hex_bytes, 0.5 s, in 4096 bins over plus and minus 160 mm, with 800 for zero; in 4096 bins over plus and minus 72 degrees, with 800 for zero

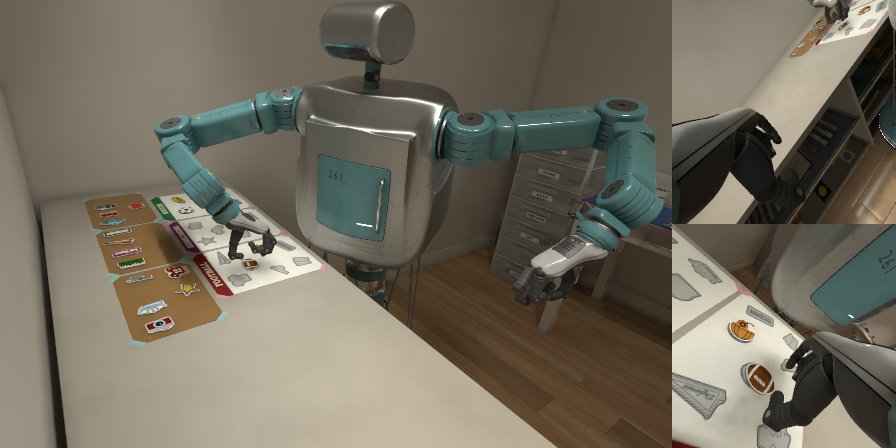R -172 506 873, 2 100 -4, 91 0 42, 25, tips 17 19 106, 16 74 108, 7 44 74. L 388 403 595, 0 100 0, 94 0 33, 28, tips 16 -17 107, 16 -76 107, 6 -44 75. Base. Camera 535, 3 41 91, 100 -7 0

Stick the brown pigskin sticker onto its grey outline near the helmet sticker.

7F77FF8017F8834801BC2800800800800800800800800800800800800800800800B49800800800800800800800800800800800800
